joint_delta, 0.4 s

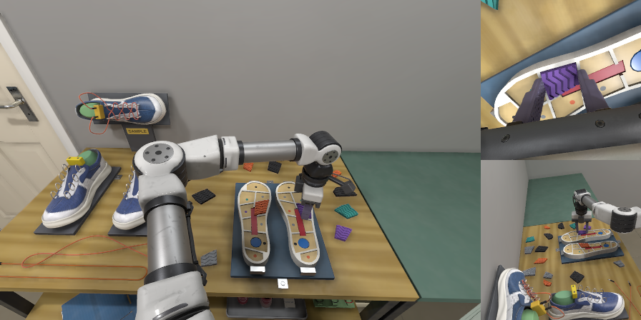R joints -2 98 92 105 83 86 26, 550 -382 853, 0 -1 -100, -78 63 -1, 45. Torso joints 564. Base. Camera 246 -33 1369, 72 -32 -62, -40 -91 0

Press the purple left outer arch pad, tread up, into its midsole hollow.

R500497505500500497501490 T498 B500500500
